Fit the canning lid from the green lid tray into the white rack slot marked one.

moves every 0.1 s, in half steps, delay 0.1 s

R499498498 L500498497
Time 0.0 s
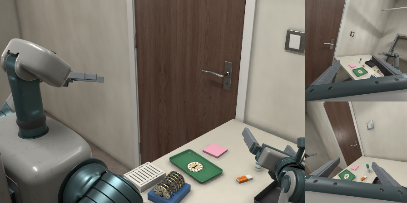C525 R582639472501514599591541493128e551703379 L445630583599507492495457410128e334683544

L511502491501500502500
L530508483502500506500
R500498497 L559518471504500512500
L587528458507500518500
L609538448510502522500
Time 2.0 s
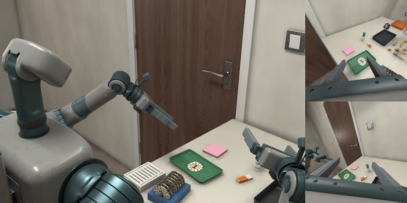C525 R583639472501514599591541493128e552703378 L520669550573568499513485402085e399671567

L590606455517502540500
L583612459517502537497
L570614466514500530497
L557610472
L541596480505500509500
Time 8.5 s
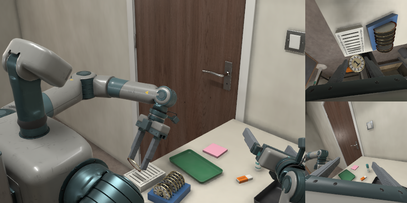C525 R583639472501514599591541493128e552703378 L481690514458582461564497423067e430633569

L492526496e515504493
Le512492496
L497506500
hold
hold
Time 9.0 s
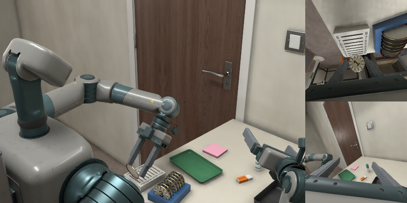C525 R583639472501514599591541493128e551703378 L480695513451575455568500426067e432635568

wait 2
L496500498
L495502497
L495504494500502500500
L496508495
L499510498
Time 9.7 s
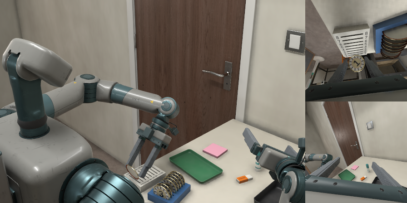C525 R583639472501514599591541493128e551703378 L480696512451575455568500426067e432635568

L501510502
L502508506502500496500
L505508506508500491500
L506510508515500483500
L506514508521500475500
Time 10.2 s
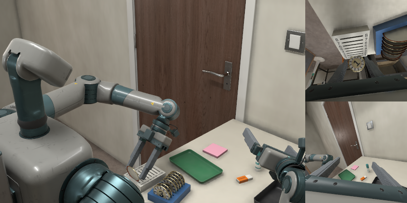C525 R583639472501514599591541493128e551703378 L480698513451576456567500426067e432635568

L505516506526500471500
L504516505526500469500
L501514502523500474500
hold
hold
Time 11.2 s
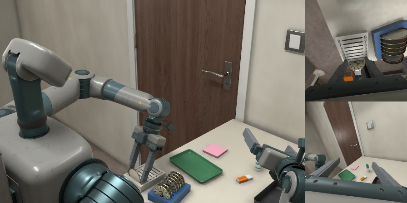C525 R583639472501514599591541493128e551703378 L482701514468590472567500426067e427631570

hold
hold
hold
L497498500500500500520
hold
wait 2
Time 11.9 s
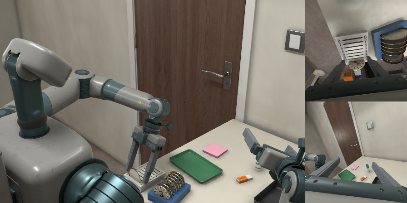C525 R583639472501514599591541493128e551703378 L482701514468591472567500426087e427631570

L498494501
L498482501
L503462503502500499500
L505436506503500495500
L506416508510500490500
L510400510515500483500
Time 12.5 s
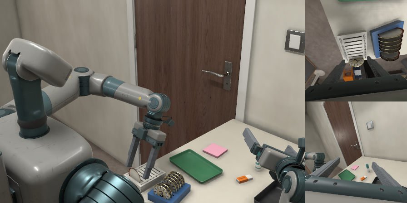C525 R583639472501514599591541493128e551703378 L482695514469591472567500426087e427628570

L512398511519500479500
L512404511520500476500
L509418511519500479500
L508436509515500483500
L505454506511500488500
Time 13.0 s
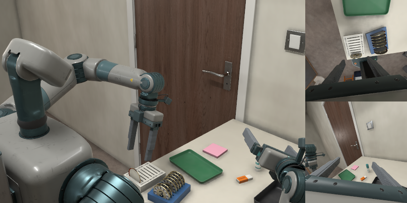C525 R583639472501514599591541493128e551703378 L485678516482597484567500426087e424614571

hold
hold
hold
hold
hold
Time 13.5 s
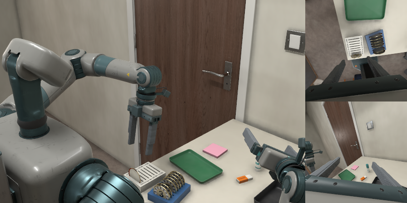C525 R583639472501514599591541493128e551703378 L486673517486598488567500426087e423610570

L497498500
hold
hold
hold
hold
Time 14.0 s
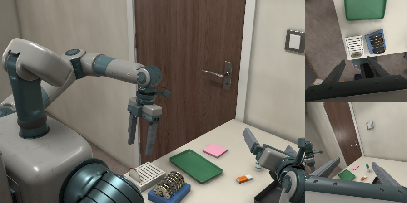C525 R583639472501514599591541493128e551703378 L486673517486598487567500426087e423610570

done
